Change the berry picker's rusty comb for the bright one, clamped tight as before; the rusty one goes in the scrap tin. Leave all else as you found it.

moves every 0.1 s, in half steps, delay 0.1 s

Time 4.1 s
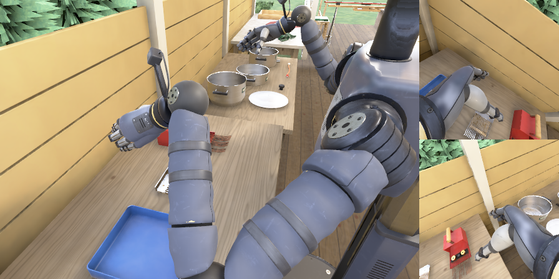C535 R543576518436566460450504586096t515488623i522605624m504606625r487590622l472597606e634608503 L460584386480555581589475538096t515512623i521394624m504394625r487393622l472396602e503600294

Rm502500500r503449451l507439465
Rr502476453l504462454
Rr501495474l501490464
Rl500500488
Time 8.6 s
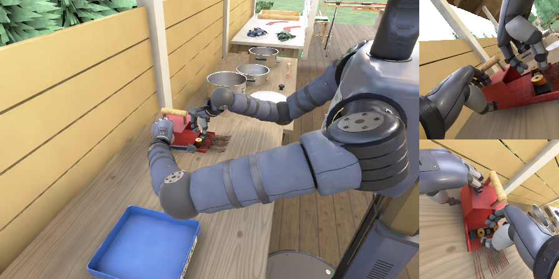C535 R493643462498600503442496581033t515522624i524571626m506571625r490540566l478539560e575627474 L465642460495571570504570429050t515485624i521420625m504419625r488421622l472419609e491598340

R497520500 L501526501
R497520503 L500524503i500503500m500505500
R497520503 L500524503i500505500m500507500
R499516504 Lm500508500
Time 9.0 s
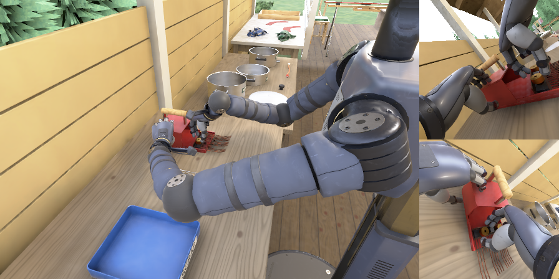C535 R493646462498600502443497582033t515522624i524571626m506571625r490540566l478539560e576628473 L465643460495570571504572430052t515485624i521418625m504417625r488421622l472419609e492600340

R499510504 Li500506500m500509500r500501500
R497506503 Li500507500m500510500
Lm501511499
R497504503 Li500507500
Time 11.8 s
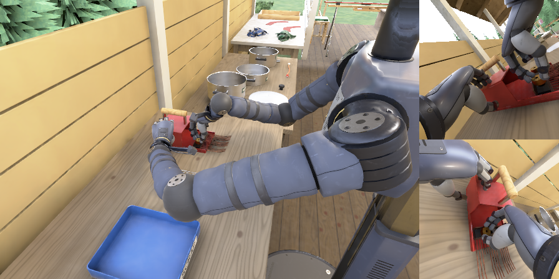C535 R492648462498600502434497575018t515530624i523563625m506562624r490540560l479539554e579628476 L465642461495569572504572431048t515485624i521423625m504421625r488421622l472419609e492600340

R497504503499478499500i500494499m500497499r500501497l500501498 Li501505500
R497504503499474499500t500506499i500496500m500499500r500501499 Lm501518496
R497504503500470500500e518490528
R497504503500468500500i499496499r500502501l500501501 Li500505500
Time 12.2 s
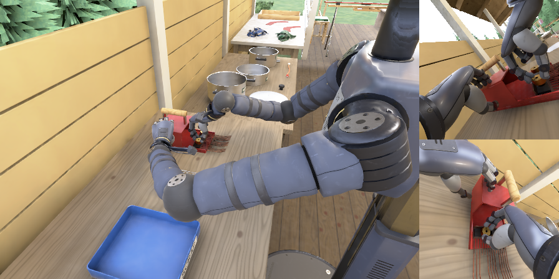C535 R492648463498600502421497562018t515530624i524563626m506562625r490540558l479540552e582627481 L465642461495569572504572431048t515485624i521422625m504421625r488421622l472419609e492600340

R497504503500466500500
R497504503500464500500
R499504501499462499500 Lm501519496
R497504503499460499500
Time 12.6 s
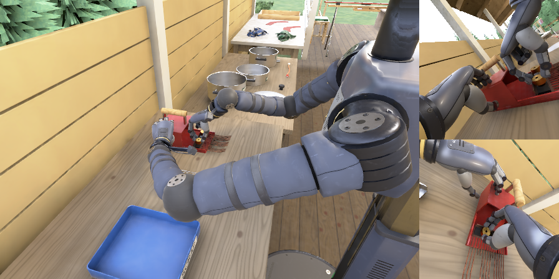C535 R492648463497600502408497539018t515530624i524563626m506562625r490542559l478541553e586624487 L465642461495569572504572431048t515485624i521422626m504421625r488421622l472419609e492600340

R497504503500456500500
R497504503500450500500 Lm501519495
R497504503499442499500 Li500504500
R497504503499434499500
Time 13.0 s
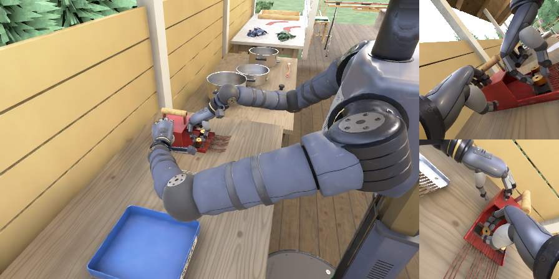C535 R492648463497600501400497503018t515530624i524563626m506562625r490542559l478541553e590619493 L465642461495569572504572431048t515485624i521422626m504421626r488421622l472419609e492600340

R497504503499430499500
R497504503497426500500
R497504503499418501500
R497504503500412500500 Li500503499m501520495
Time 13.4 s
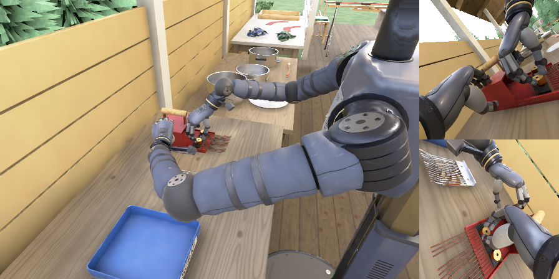C535 R492648463498600499413497451017t515530624i524563626m506562625r490542559l478541553e587612498 L465642461495569572504572431048t515485624i521422626m504421626r488421622l472419609e492600340

R497504503500408500500
R497504503499408499500
R497506503500408497500
R496504502501412499500 Lm501520494
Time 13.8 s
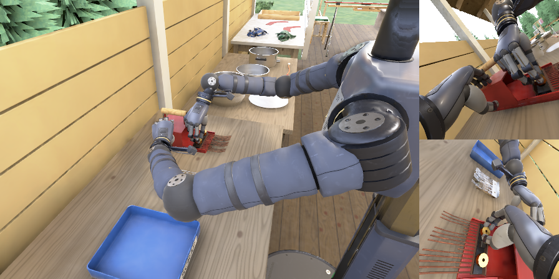C535 R492648463499600497464497407017t516531624i524563626m506562625r490542559l478541553e573607495 L465642461495569572504572431048t515485624i521422625m504421625r488421622l472419609e492600340

R499504501500430500500 Li499503500
R499504501500452500500
R499504501501476499500t499506498i500494498m500498499r499500499
Li500502500
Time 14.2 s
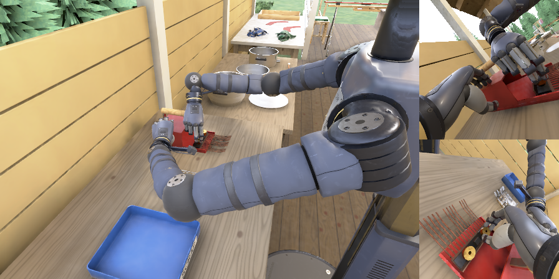C535 R492648463500600497509497400017t515531624i524563626m506562625r490542559l478541553e563603490 L465642461495569572504572431048t515485624i521423625m504421625r488421622l472419609e492600340

hold
Ri499497499
Rt500504500i499498500 Lm501521494
R497504503500502500500t500501500i500499500m500499500
R497502503500512500500t500499500i500501500m500501500
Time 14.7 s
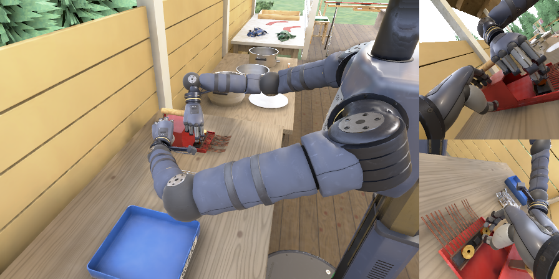C535 R492648463500600497510497401017t515530624i524562625m506562624r490542558l478541553e563603490 L465642461495569572504572431048t515485624i521422625m504421625r488421622l472419609e492600341

R497500503500542500500t500498500i500502500m500503500
R499498501500576500500t500496500i500504500m500504500 Lm500521494
R499496501500596500500t500495500i500506500m500505500r500500501 Li500501500
R499496501500606500500t500495500i500507500m500505500r500498503l500500502
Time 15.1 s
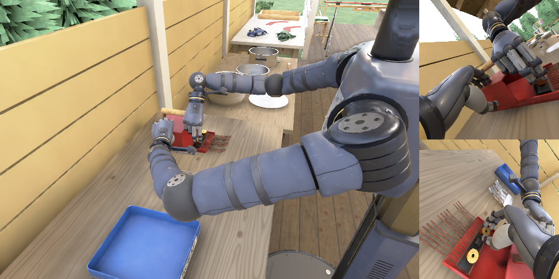C535 R492647463499600498469498405023t514527624i524565625m506566625r490542558l478541553e576608496 L465642461495569572504572431048t515485624i521422625m504421625r488421622l472419609e492600340

R499498499499606501500m500504500r501498504l500500503e575540510
R497500497499604501500t501498500r501498504l501498504e558566475 Li500501501
R496502499497606500500r500500502e538566459
R494502500499606499500r500500502l500500502 Lm502521495
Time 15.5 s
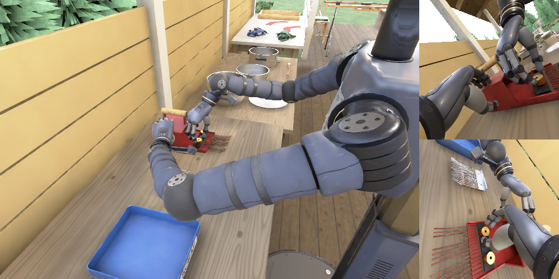C535 R493646463498600499410497456032t515523624i524571625m506570625r491540563l479540557e589619493 L465642461495569572503572431048t515485624i521422626m503421625r488421622l472419609e492600340

R496504502501606499500r500500502l500500502
R497504500501610499500r500500502 Li501502500
R496504499500612500500m501501501
R494502500501608499500r500501501 Li500502499
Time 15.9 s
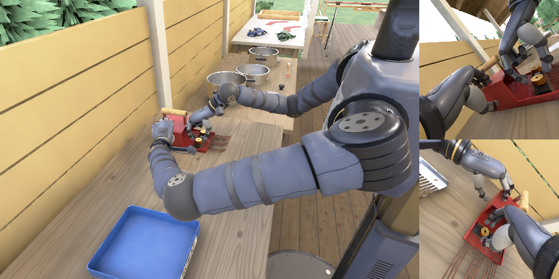C535 R492646463497600500406497535032t515523624i524571625m506570625r490540565l479540559e585629480 L465642461495569572504572431048t515485624i521422626m504421625r488421622l472419609e492600340

R497502500501588499500
R497504500500562497500
R497504500501534496500
Lm501522494
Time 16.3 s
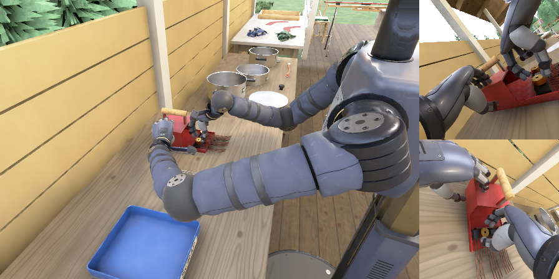C535 R492646463497600502441497581033t515523624i524571625m507571626r490540566l479540559e577631469 L465642461495569572504572431049t515485624i521422625m504421625r488421622l472419609e492600340

hold
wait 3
R497504500
hold
Lm500522494
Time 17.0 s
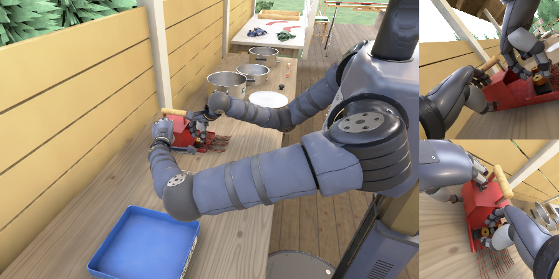C535 R492646462498600503443497582033t515523624i524571625m507571626r490540566l479540559e576631468 L465642461495569572504572431048t515485624i521422625m504421625r488421622l472419609e492600340

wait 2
R499510501500498500500t500503500i499497500m500496500
R499516501500496500500t500505500i499495500m500494500
R497512503499496499500
R496506502499496499500t500504500i500495500m500495499
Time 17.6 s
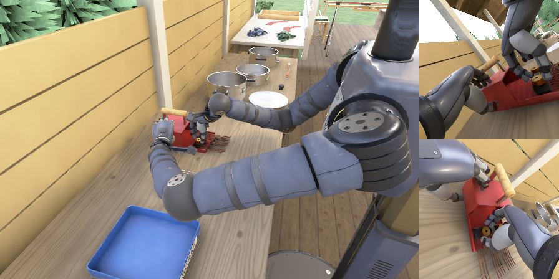C535 R492648462498600503441497581026t515526624i523567625m507567626r490540566l479540559e577632469 L465642461495569572503572431048t515485624i521422625m503421625r488421622l472419609e492600340

R496502502500496500500t500504500i500496500
R497502500500494500500t500502500i500499500
Rt500505498i500499499m499497499r500500498l500500499 Lm502523494
R497502503500490500500t501509497i500497498m499495498r500500497l500500497
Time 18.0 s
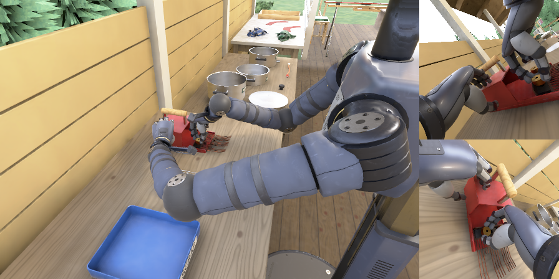C535 R492648462498600502438497579021t515529624i523565625m507565625r490540566l479540559e578632469 L465642461495569572503572431048t515485624i521422625m503421625r488421622l472419609e492600340

R497502503500460500500t501507498i500497499l501500497
R497502503500428500500t500506499m500496499r500500497 Li499502500
R497502503500408500500r500500497l501501498
R499502501497398500500t499508498i499497499l500500498
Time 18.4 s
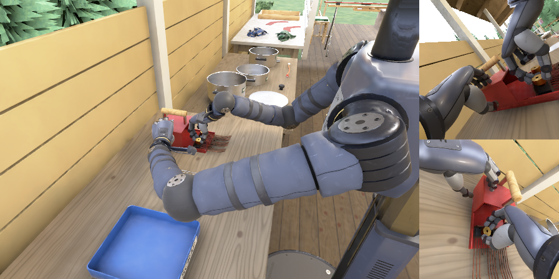C535 R492648462498600502413497550019t516529624i524564625m506563625r491540562l479540556e586629480 L465642461495569572504572431048t515485624i521422625m504421625r488421622l472419609e492600340

R499502501497392500500t499510498m500496499r499500497l500500498 Li500502500
R497502503497392500500i499496499l500500498
R497502503497394500500m500495498r500501497l500501498
R497502503497396500500t500510497l500501498
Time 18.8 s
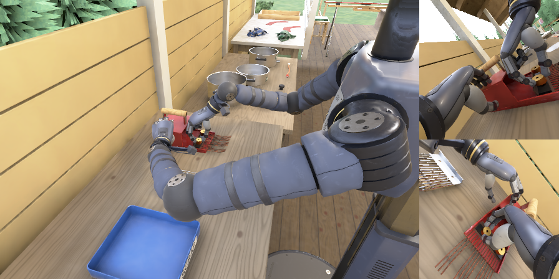C535 R493648463498600500404498472019t516530624i523564625m506563625r490540559l479540553e589619493 L465642461494569572504572431048t515485624i521422625m504422625r488421622l472419609e492600340

R497502503500396500500i500495499r500501498l500501498
R496502502500394500500
R496502502497392500500
R496502502497394500500t499509497r500501499
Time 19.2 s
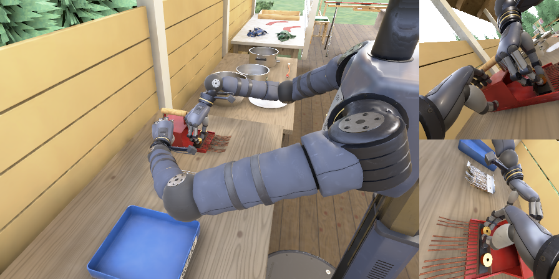C535 R492648463499600498453498412018t516530624i524564625m506563625r490541557l478541551e576610494 L465642461494569572504572431048t515485624i521422625m504422625r488421622l472419609e492600340

R497500500500414500500
R497500500500440500500 Li501502500
R497502500500466500500 Lm500523494
hold
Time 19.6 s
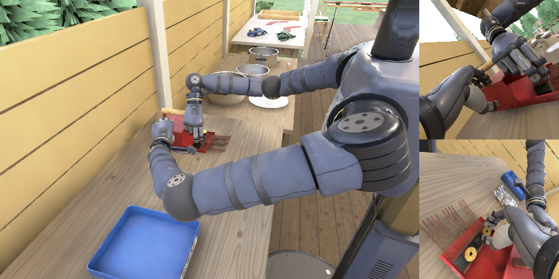C535 R492648463500600497508497400019t516529624i524563625m506562625r490542556l478541551e563605488 L465642461495569572504572431048t515485624i521422625m505422625r488421622l472419609e492600340

Rt498509498i499497499m500497499r499501500 Li500501500
Rt498508498i499498499
Rt499506499i499499500m500498500 Lm501522494
R499500501500502500500t500502500i500499500m500499500r501500500
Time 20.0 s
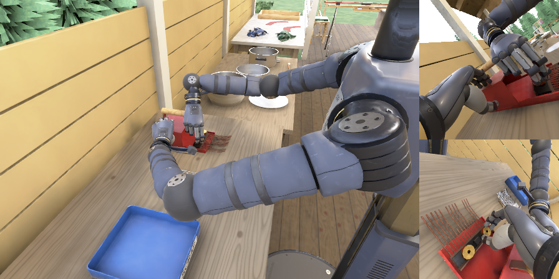C535 R492648463500600498510498401019t515529624i523563625m506563625r490543556l478541551e563604488 L465642461495569572503572431048t515485624i521422625m504422625r488421622l472419609e492600340

R499498501500508500500t501500500i501500500m500501500
R497498500500536500500t501498500i501502500m500502500
R496496502500568500500t501497499i500504500m500503499
R500496503499590499500t500496500i500505500m500505500
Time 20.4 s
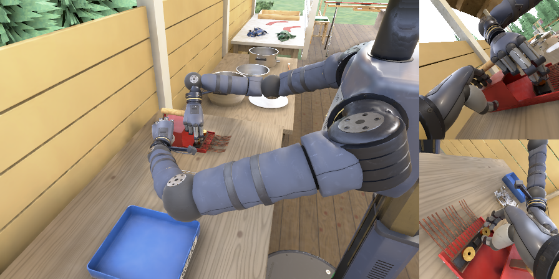C535 R492648462500600498491498400023t515527624i524564625m506564625r491543556l478541551e570608491 L465642461495569572503572431048t515485624i521422625m504422625r488421622l472419609e492600340

R500498503500600500500i500505500m500506500r499500503l501498502 Li499501500
R499500501500602500500r499499504l500498505
R497500500499602501500r500497505l500498505
R496502499497602500500r500498505 Li500501500
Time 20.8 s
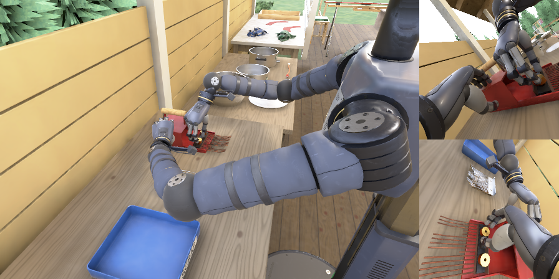C535 R493647463498600499425498434032t515523624i524570625m506570625r490542559l478539554e587615496 L465642461495569572503572431048t515485624i521422625m504422625r488421622l472419609e492600340

R496502499499602499500i500501500r500499505
R497504500500602500500l501500502e504544460
R497504500500604500500
R496502502501606499500r500500501
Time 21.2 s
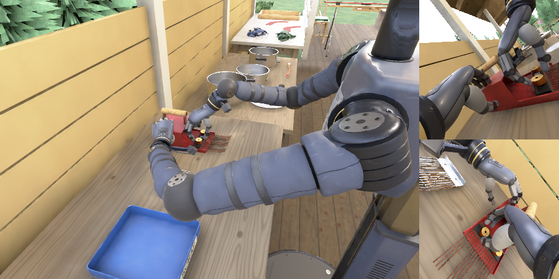C535 R493647462497600500400497504033t515523624i524571625m506571625r490540565l479539557e589623489 L465642461495569572503572431048t515485624i521422625m504422625r488421622l472419609e492600340

R494502500501608499500r500500501l500500502
R494504500501608499500
R496506502500606497500
R497504500500590497500e435502432 Li501501500
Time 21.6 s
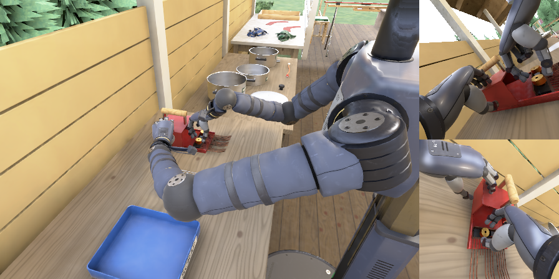C535 R492646463497600502434497575033t515523624i524571625m506571625r490540566l479539559e577630471 L465642461495569572503572431048t515485624i521422625m504422625r488421622l472419609e492600341

R497502500501566496500
R497502500501538496500
hold
R499504501
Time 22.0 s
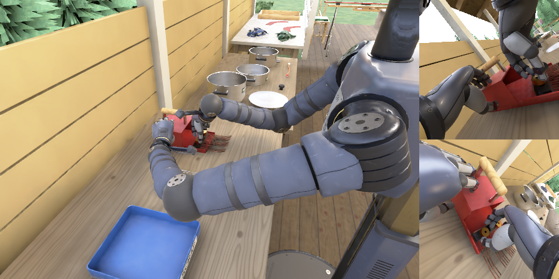C535 R492646462499600503471497596033t515523624i524571625m506571625r490540566l479539560e570629464 L465642461495569572503572431048t515485624i521422626m504422625r488421622l472419609e492600340

hold
Rt500502500m500499500
R497508500t500505500i500496500m500495500 Li499501499
R497514503500496500500
R497514503t500504500m500495500
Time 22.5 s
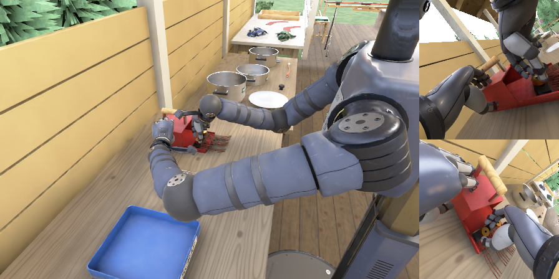C535 R492647462499600503471497596028t515526624i524569625m506568625r490540566l479539560e570630464 L465642461495569572503572431048t515485624i521422625m504422625r488421622l472419609e492600340

R497506503500496500500t500504500i500496500m500496500 Li500501500
R497502500499494499500
R497502500499494499500t500499500i500496500m501500500 Lm502522494
R497502503500496500500t500502499i499501500m500498499 Li500501501
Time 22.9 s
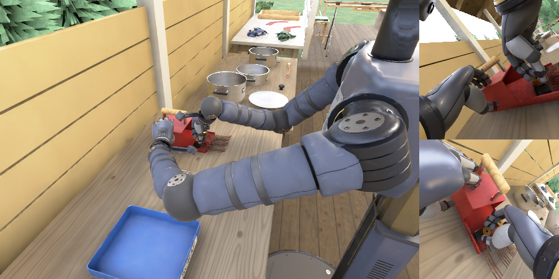C535 R492648462499600502467497594021t515529625i524565625m506565626r490540566l479539560e571630465 L465642461495569572503572431048t515485624i521422625m504422625r488421622l472419609e492600340

R497502503500496500500t500507498i499499499m500496498r500500498l500501498
R497502500500472500500t500505499i499500500m500497499r500500497l501500497
R497502500500438500500l501500497
R497502503500414500500t500504499m500497499r500500497l501500498e558492570
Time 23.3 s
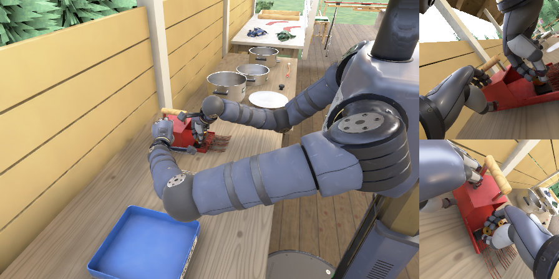C535 R492648462499600503452497588020t515530624i523565625m506564625r490540564l479539557e576630470 L465642461495569572504572431048t515485624i521422626m505421625r488421622l472419609e492600340

R497502503499402499500r500500497l500501498 Lm500522493
R500502503499398499500t499505499
R500502503497396500500t498506499i500499500m500496499r500501498l500501498
R499502504497396500500t498507498i500498499r500501498l500501498
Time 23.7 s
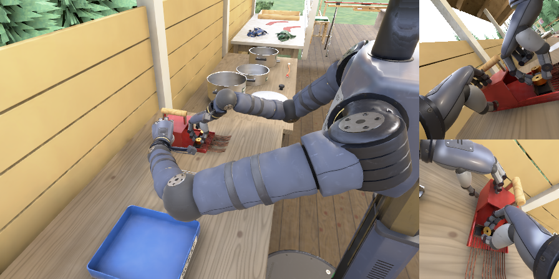C535 R492648462498600502405498532019t517531624i523564625m506564625r490540561l479540555e588625487 L465642461495569572504572431048t515485624i521422626m505422625r488421622l472419609e492600341

R497502503499396501500t498507498m500495498r500501497l500501498 Li501501499
R497502503499398501500t498508498i500497499m500494498l500501498 Lm500522494
R496502504497400500500t498509498r500501498l500501498
R496502504499400499500r500501498
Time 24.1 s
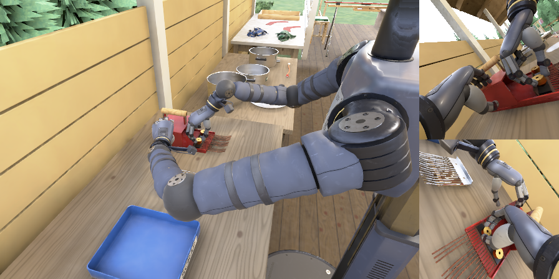C535 R493648462498600500410498456018t516531624i523563625m506564625r490541558l478541552e588615497 L465642461495569572504572431048t515485624i522422625m504422625r488421622l472419609e492600341

R496502504499398499500t498510497m500493498
R494502503499396499500r499501499
R496502502499394499500 Li499500500
R496502502499408499500
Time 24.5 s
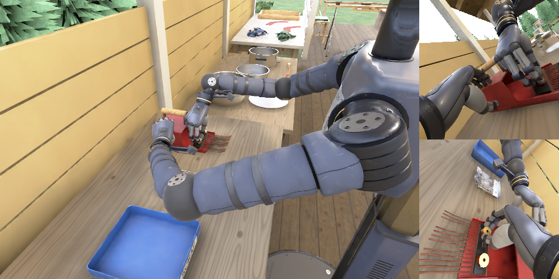C535 R493648463499600499467498406017t516531624i524563625m506564625r490542556l478542551e573607494 L465642461495569572503572431048t515485624i522422625m503422625r488421622l472419609e492600341

R494502500499434499500 Li499500501
R496500499499460499500
hold
R497502500500496497500 Lm502521494
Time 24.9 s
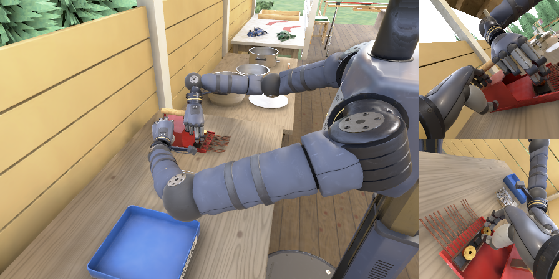C535 R493648463499600497510497400018t517531624i523563625m506563625r490542556l478542551e564604489 L465642461495569572503572431048t515485624i521421626m503422625r488421622l472419609e492600341

hold
Rt497508498i500499500m500495498r500501499 Li501501500
Rt498504499m500498499
R496500499500504500500t500499500i500501500m500501500r500499500
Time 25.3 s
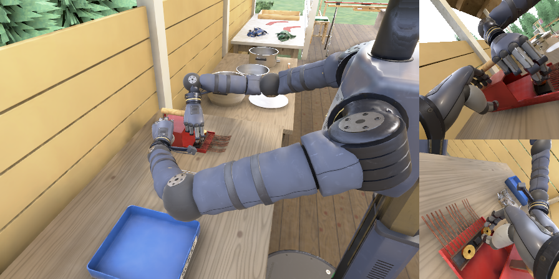C535 R493648463500600497510497401018t516530624i524563625m506563625r490543556l478542551e563603489 L465642461495569572503572431048t515485624i521421626m505422625r488421622l472419609e492600340

R496498499500526500500t500499500i500502500m500502500r500499500
R496496502501558499500t500498500i500503500m500503500 Li500502499
R499496501501584499500t500497500i500504500m500504500 Lm500521495
R500498503500598500500t499495500i500505500m500506500r500499502l500499502
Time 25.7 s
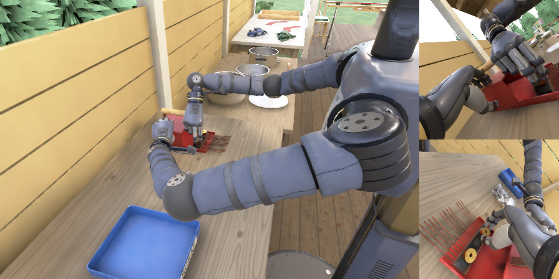C535 R492647463500600498480498402023t517528624i524565625m506566625r490542556l478542551e573608494 L465642461495569572504572431048t515485624i521422625m505422625r488421622l472419609e492600341

R500500503499604501500r500499506l501498503
R499500499499602501500i500503501l501498506e570532510 Li499501500
R497502497499600499500t499499500e549542488
R496502499499602499500r500500502l500500503
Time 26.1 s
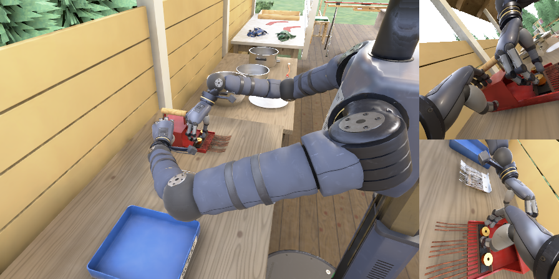C535 R493647462498600499417498444032t516523624i524570625m506571626r490541562l479540556e588615496 L465642461495569572504572431048t515485624i521422625m504422625r488421622l472419609e492600340

R496502502500604500500r500500502l500500502e511546464
R496504502500604500500r500500502l500500502
R496504502501606499500r500500502
R496504502501608499500r500500502
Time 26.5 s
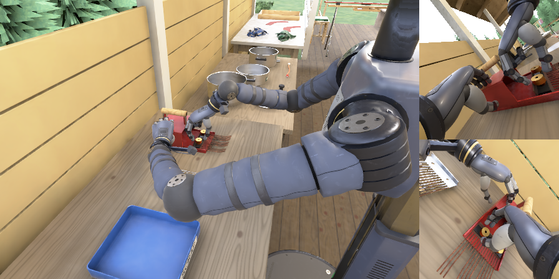C535 R492646462497600500402497519033t515523624i524570626m506571626r490541564l478539559e587625486 L465642461495569572503572431048t515485624i521422625m504421625r488421622l472419609e492600340

R496504502500608497500
R497504500500606497500i500501500r500499501e429514421
R496504499501596496500e432498435 Li501501500
R496504499501572496500
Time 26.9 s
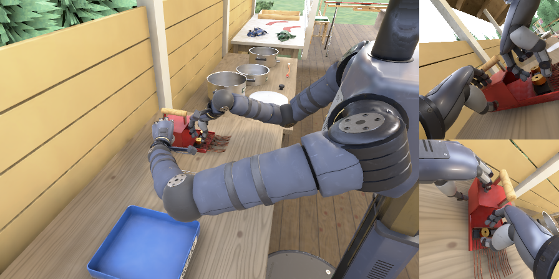C535 R492646463497600501445497583033t515523624i524571626m506571626r490540566l478540559e574629470 L465642461495569572503572431048t515485624i521422625m504421625r488421622l472419609e492600340

R497504500501546496500
R499504501501520499500
Li500501501
hold
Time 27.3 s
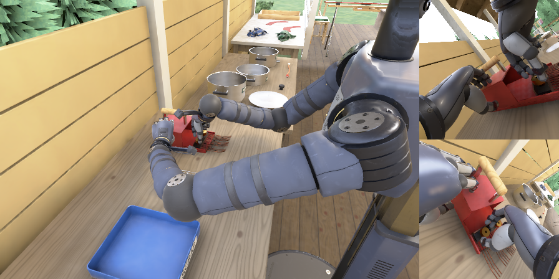C535 R492646462498600503471497596033t515523624i524571626m506571626r490540566l478540559e570629465 L465642461495569572503572431048t515485624i521422625m504421625r488421622l472419609e492600341

R499502501
R497504500t500505500i500494500m500495500
R497512500499498499500
R497514503499496499500t500505500i500494500m500495500 Li499502499m501522494
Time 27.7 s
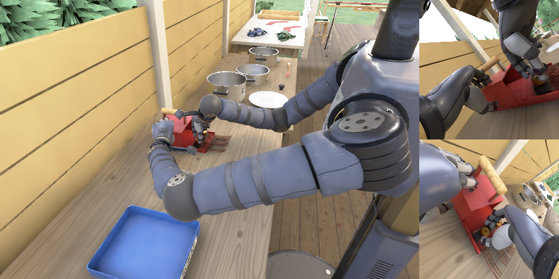C535 R492647462499600502470497595026t515526625i524567626m506568626r490540566l478540559e570629465 L465642461495569572503572431048t515485624i521421626m504421625r488421622l472419609e492600340

R497508503500496500500t500505500i500496500m500495500
R497504503500496500500t500504499i500497499m500498499
R497502503500496500500t500508498i499495499m500496499r500500497l501500498
R497502500499494499500t500511497i499494498m500496498
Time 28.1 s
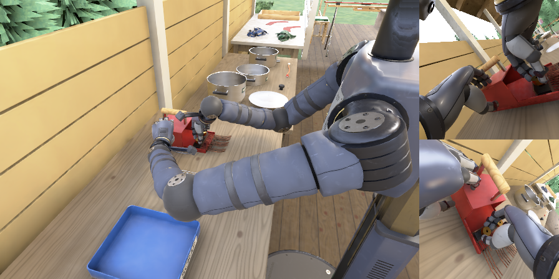C535 R492648462499600503467497594020t516529624i524564625m506564625r490540565l479540559e571629465 L465642461495569572503572431048t515485624i521422625m504421625r488421622l472419609e492600341

Rr500500497l501500497
R497502503500480500500t501511497i499493498m500495498r500500497
R497502503500448500500l500500498 Li500501500
R497502503500422500500r500500497l500500498e552494567
